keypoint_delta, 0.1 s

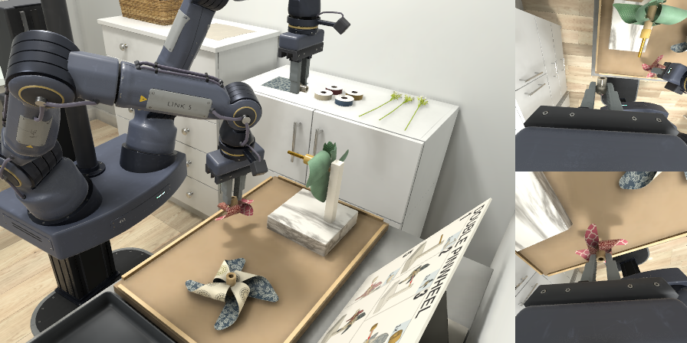R -39 495 726, -7 99 16, -82 4 -58, 17. L 102 306 896, 1 100 0, -61 0 -79, 19. Base. Camera 600, 2 51 86, 100 -3 0

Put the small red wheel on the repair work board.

R514520472461490520488488540 L500500500512500515488500485 B500500500
